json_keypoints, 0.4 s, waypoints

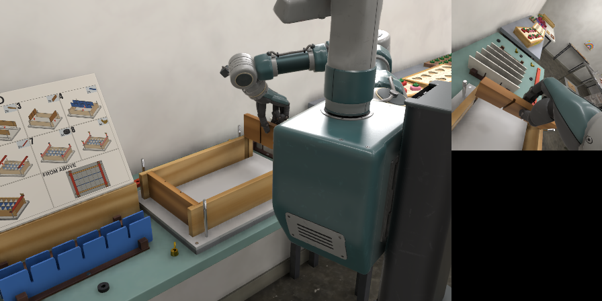R 465 -379 141, -1 -4 -100, -23 -97 4, 11, tips 15 33 125, 22 59 126, 5 60 126, -10 40 66, -22 39 60. Base. Camera -253 630 660, 60 -67 -43, -76 -65 -3
{"arm": {"points": [466.2, -373.9, 260.6, 468.2, -363.5, 140.1, 461.2, -393.7, 141.4], "thumb": [14.9, 33.3, 124.8], "index": [21.6, 58.7, 126.1], "middle": [5.4, 60.1, 126.2], "ring": [-10.0, 40.2, 65.8], "little": [-21.7, 39.3, 59.8]}, "base": [0.0, 0.0, 0.000]}

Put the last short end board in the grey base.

{"arm": {"points": [466.7, -373.7, 251.7, 467.4, -368.7, 131.4, 462.9, -388.2, 132.3], "thumb": [16.1, 49.9, 119.3], "index": [20.6, 47.2, 122.1], "middle": [5.4, 54.7, 124.0], "ring": [-9.9, 40.2, 65.8], "little": [-21.0, 39.5, 59.4]}, "base": [0.7, -0.1, 0.000]}
